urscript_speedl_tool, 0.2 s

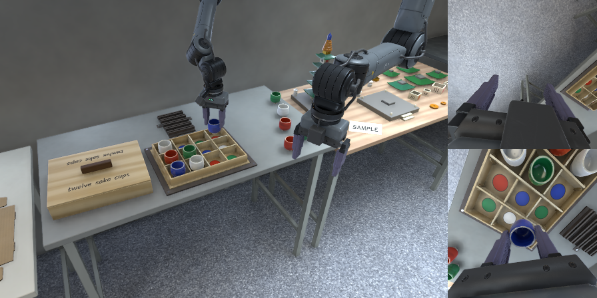R -38 651 1016, 0 100 0, -95 0 32, 49. L 223 502 607, 0 100 0, -78 0 62, 94. Base. Camera 770, 0 61 79, 100 0 0

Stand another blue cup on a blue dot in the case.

speedl(in_tool([0.104, 0.193, -0.003, 0.00, 0.00, 0.00]), a=5) # right
rq_move(148) # right
speedl(in_tool([0.000, 0.000, 0.000, 0.00, 0.00, 0.00]), a=5) # left
rq_move(0) # left
set_base([0.000, 0.000, 0.00])
